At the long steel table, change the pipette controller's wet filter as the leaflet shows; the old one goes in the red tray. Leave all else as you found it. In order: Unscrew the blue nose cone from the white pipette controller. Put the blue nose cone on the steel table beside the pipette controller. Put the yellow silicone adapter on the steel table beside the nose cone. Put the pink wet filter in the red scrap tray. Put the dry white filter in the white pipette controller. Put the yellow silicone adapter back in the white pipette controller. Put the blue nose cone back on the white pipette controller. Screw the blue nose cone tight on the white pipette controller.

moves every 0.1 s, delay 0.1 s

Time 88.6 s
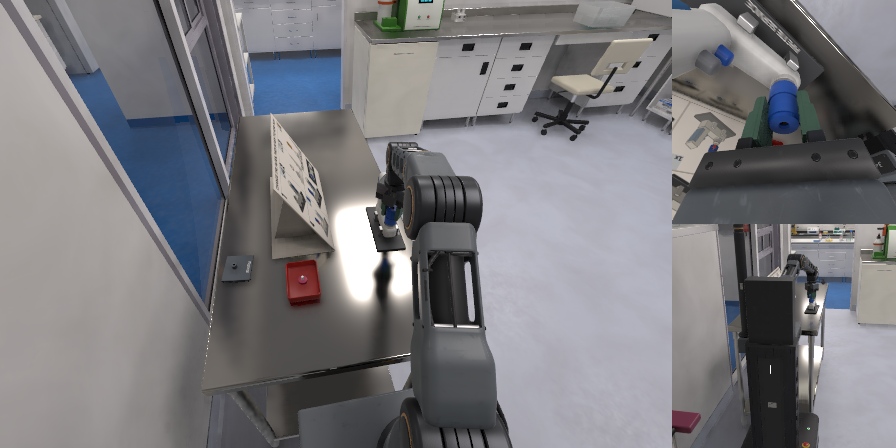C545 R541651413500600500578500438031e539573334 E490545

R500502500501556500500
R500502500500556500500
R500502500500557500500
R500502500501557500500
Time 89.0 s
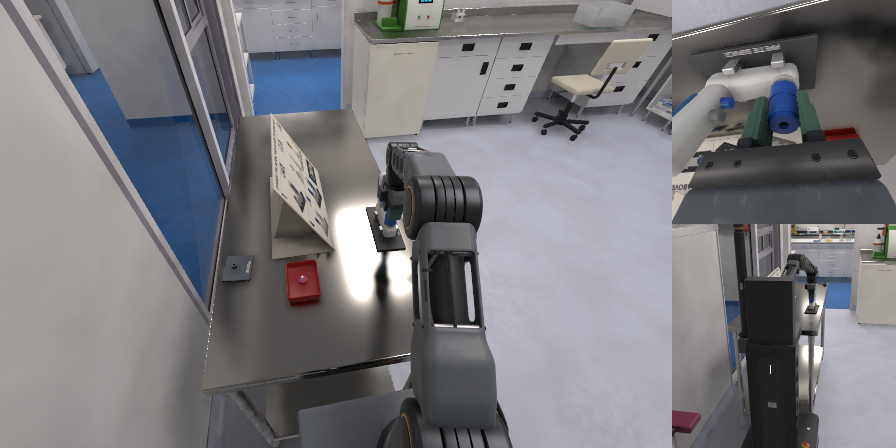C545 R541651413500600500507500400031e539573334 E490545

R500502500501557500500
R500502500501557500500
R500502500501556500500
R500502500501556500500
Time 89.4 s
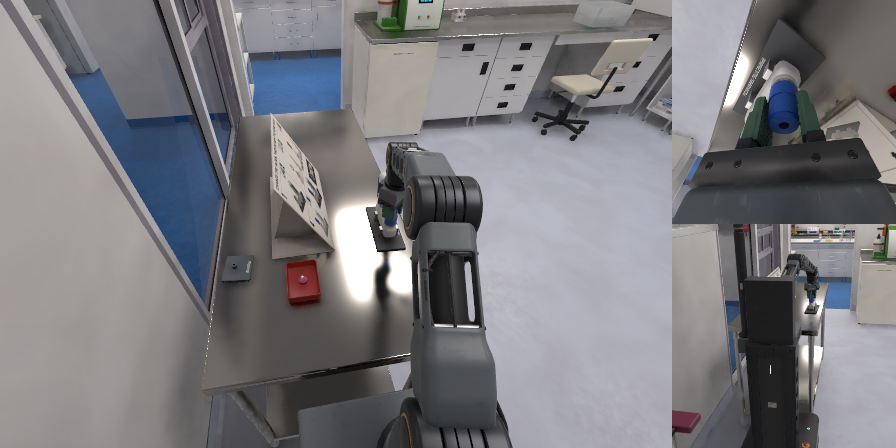C545 R541651413500600500430500428031e539573334 E490545

R500501500501553500500
R500501500501534499500
hold
hold
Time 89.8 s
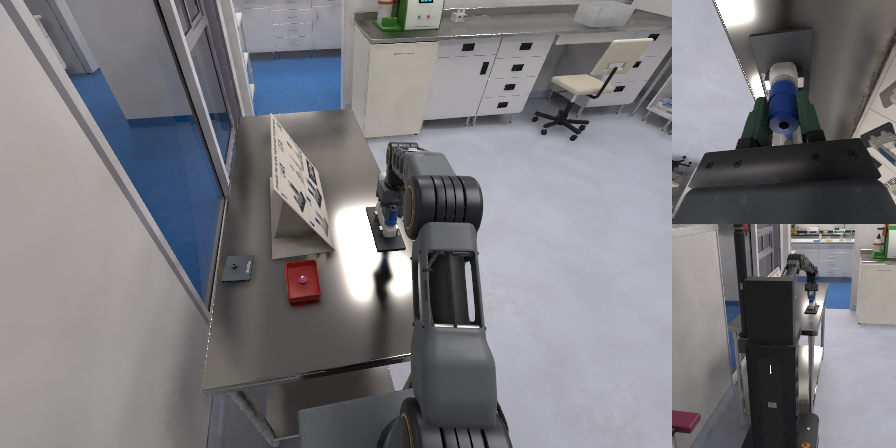C545 R541651413500600500402500481031e539573334 E490545

hold
R500501500500500499515
R500501500500500499510
hold
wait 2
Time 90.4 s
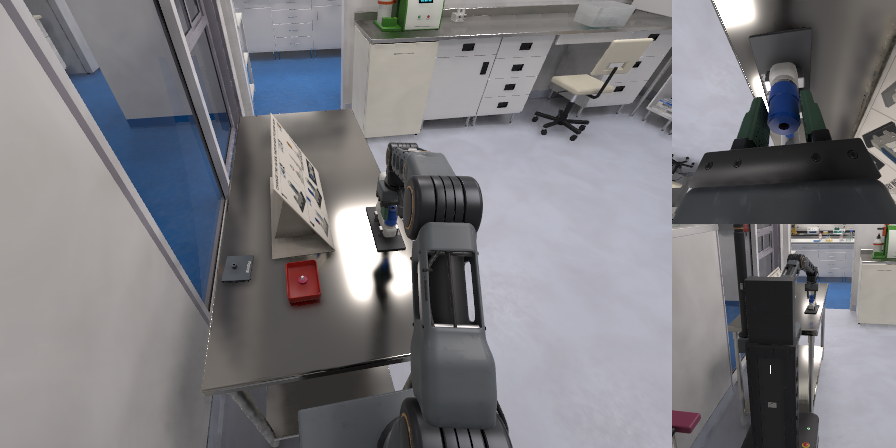C545 R541652413500600500402500481041e539573334 E490545

hold
R500500500500489500500
R500500500500468500500
R500500500500453500500
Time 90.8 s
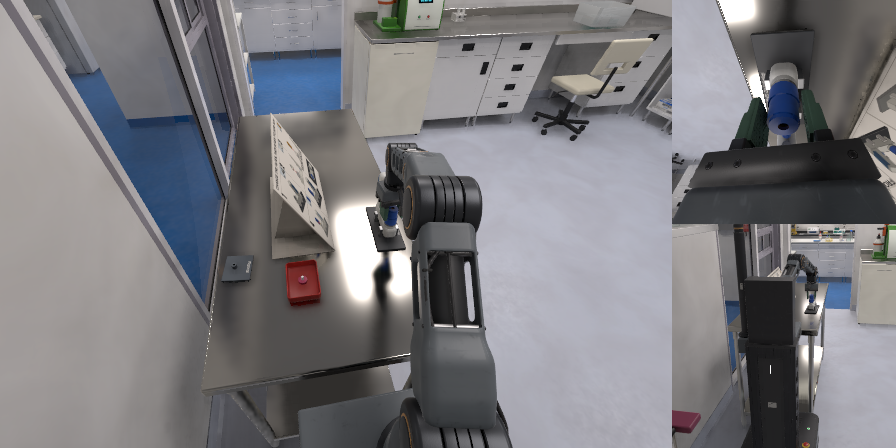C545 R541652413500600500405500469041e538573334 E490545

R500499500500448500500
R500500500500447500500
R500500500500448500500
R500500500499448500500
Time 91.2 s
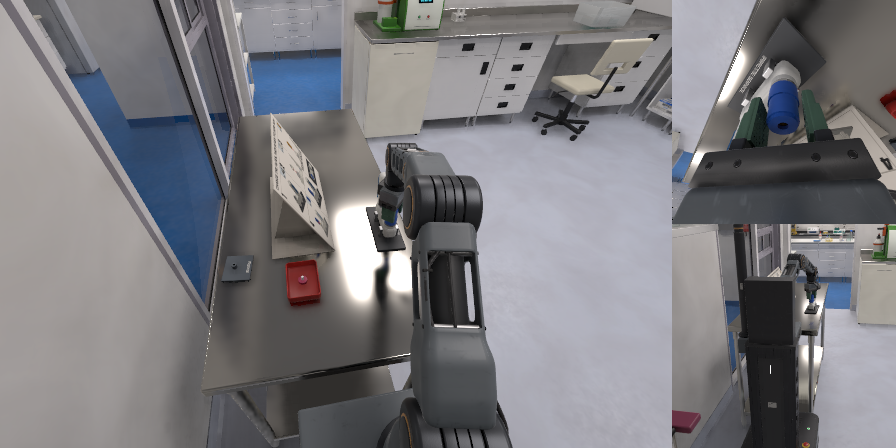C545 R541652413500600500454501411041e538573334 E490545

R500500500499447500500
R500500500500448500500
R500500500500448500500
R500499500500448500500
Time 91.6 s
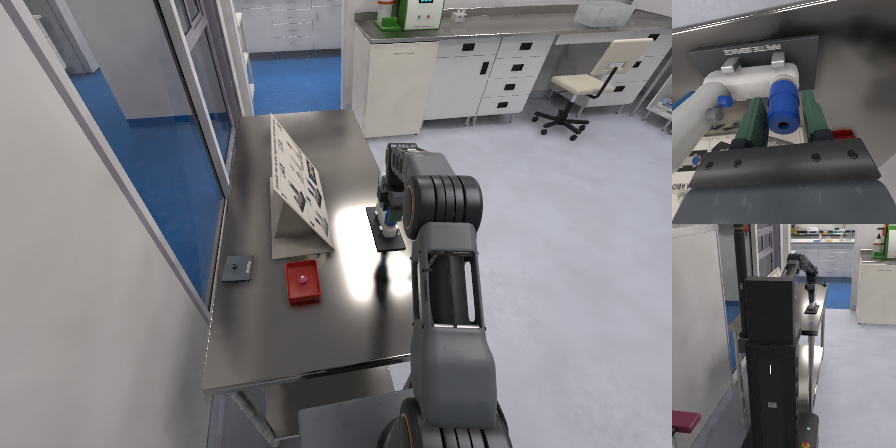C545 R541651413500600500529500404041e538573334 E490545

R500500500499447500500
R500500500499448500500
R500500500500448500500
R500500500500448500500
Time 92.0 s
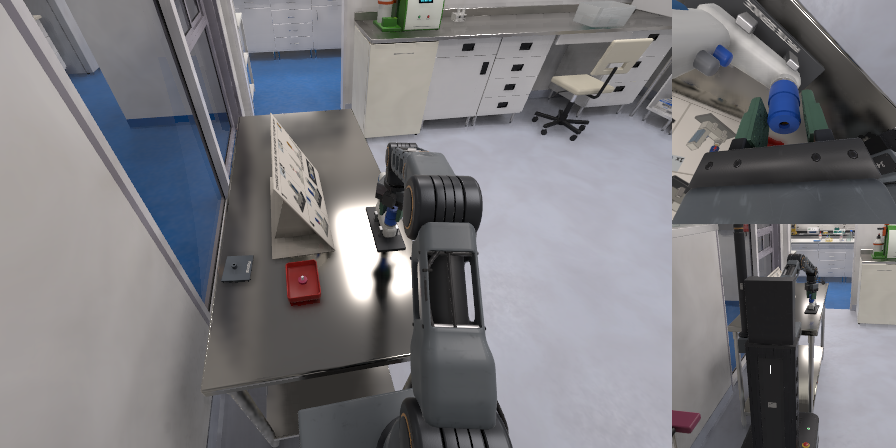C545 R541651413500600500588500453041e538573334 E490545

R501500500500447500500
R500500500499447500500
R500500500499448500500
R500500500500448500500
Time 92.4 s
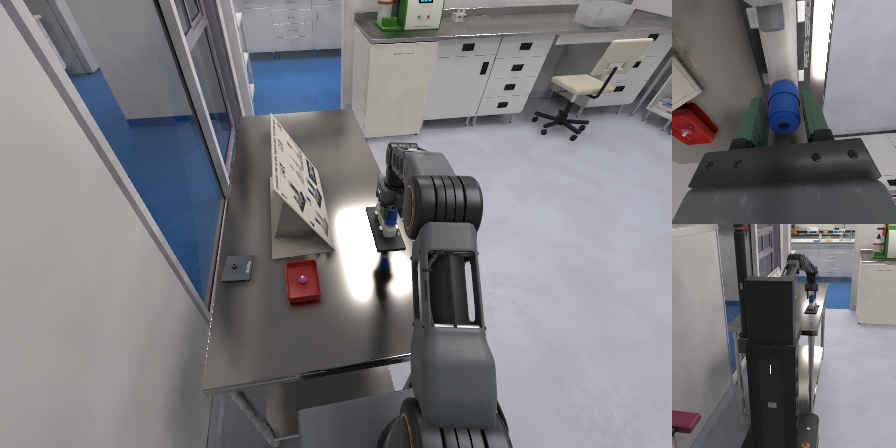C545 R541651413500600500595500530041e539573334 E490545

R500499500500448500500
R500499500500448500500
R500500500500448500500
R500500500500448500500
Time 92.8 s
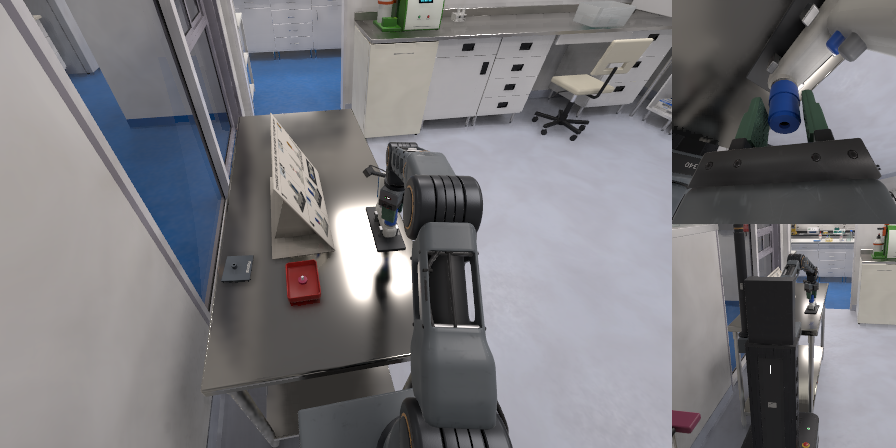C545 R541651413500600500547500588041e539573334 E490545

R500499500500448500500
R500500500500448500500
R500500500500448500500
R500500500500448500500
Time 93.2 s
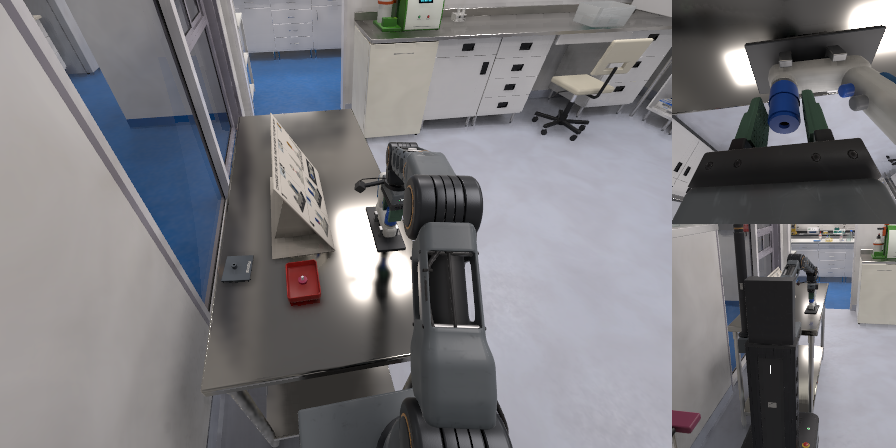C545 R541651413500600500471500596041e539573334 E490545

R500500500500447500500
R500500500500459500500
R500500500500481500500
R500500500500495500500
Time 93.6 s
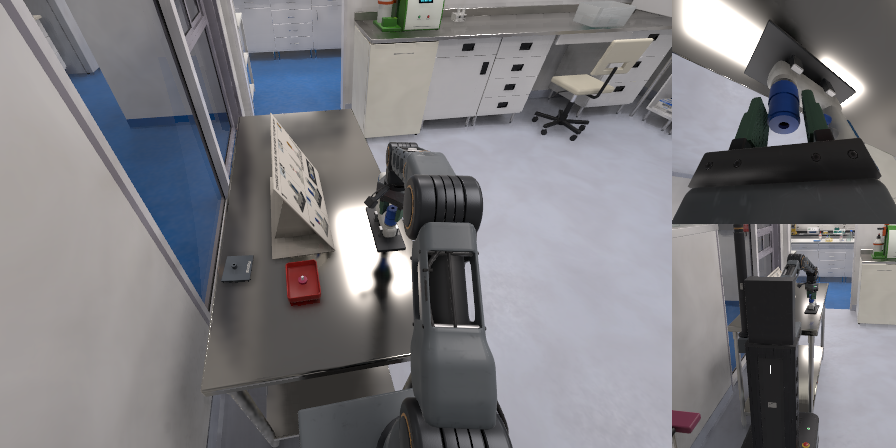C545 R541651413500600500419500559041e539573334 E490545

hold
hold
R500500500500500500460
hold
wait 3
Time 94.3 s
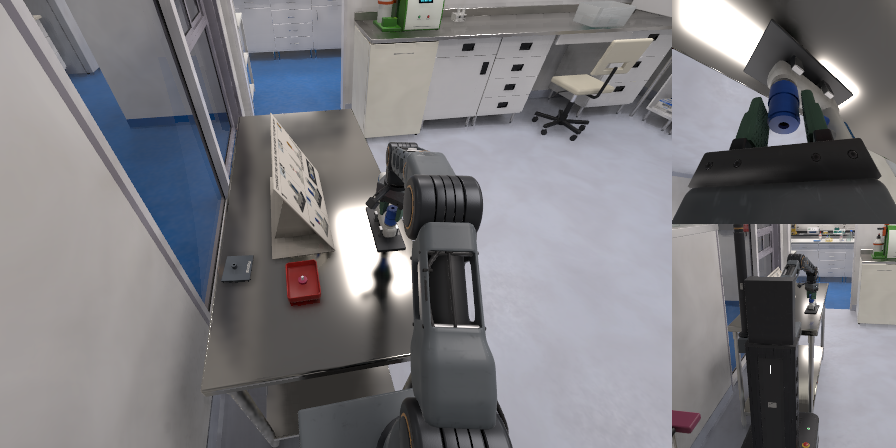C545 R541651413500600500418500557036e539573334 E490545

hold
R500500500500512500500
R500500500500533500500
R500500500500547500500
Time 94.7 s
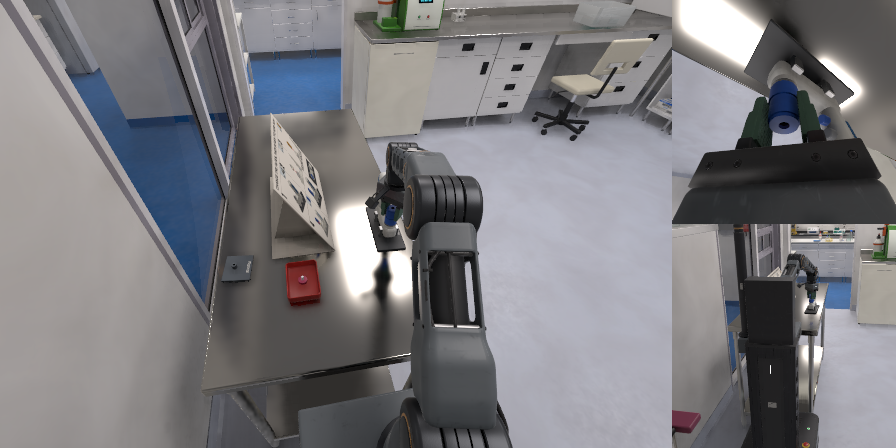C545 R541651413500600500422500563032e539573334 E490545

R500500501500552500500
R500500501500552500500
R500500501500553500500
R500500501500553500500
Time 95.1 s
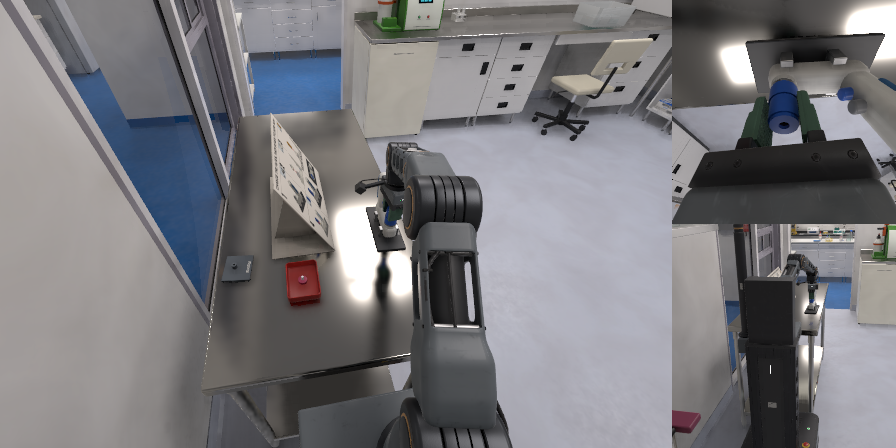C545 R541651413500600500484500599032e539573334 E490545

R500500501500552500500
R500500501500552500500
R500500501500552500500
R500500500500552500500
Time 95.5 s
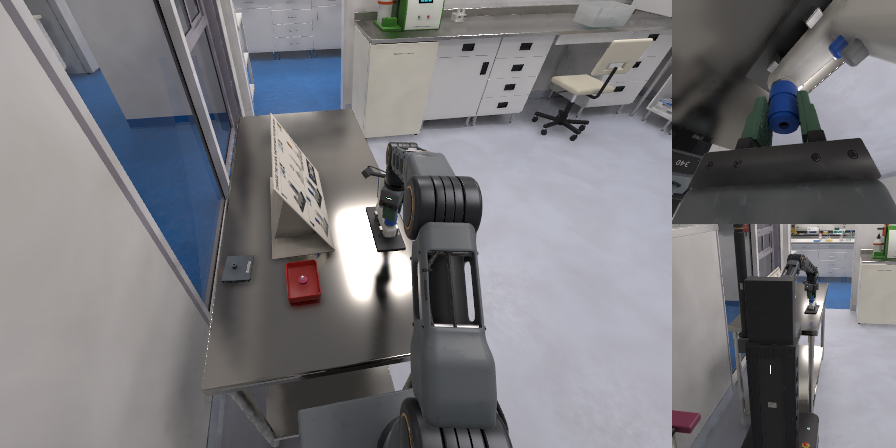C545 R541651413500600500559500581032e539573334 E490545

R500500500500552500500
R500500500500553500500
R500500500500553500500
R500500500500553500500
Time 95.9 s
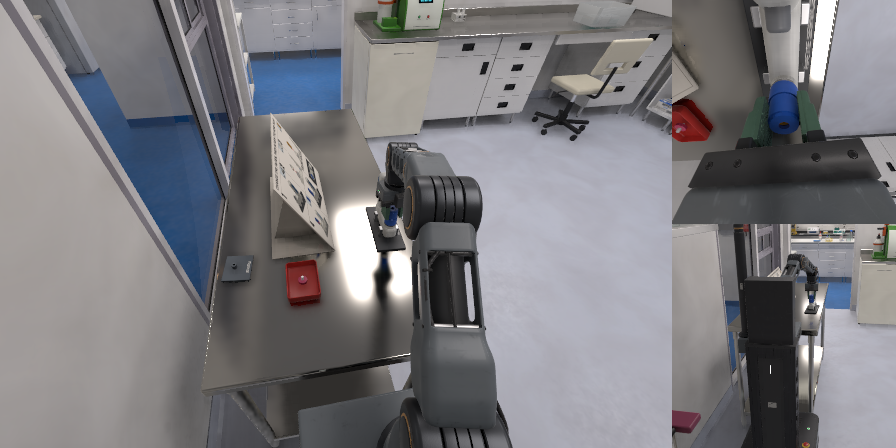C545 R541651413500600500599500516032e539573334 E490545

R500500500500552500500
R500500500500552500500
R500500500500552500500
R500500500500552500500
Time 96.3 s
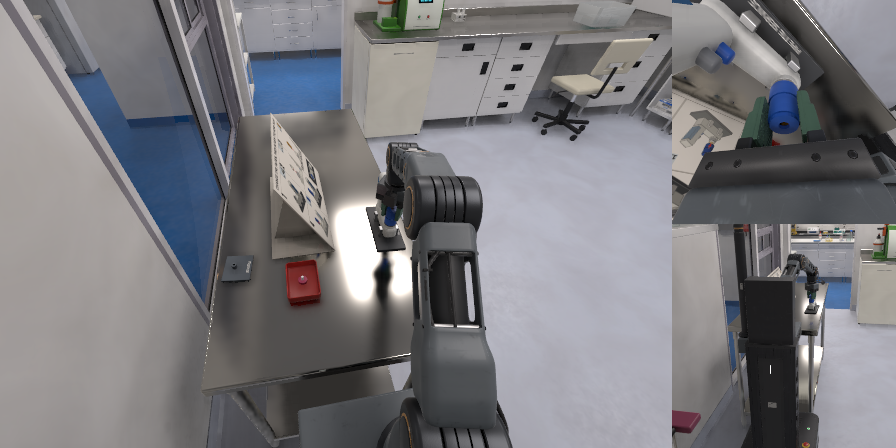C545 R541651413500600500581500442032e539573334 E490545

R500500500500553500500
R500500500500553499500
R500500500500552499500
R500500500500552500500
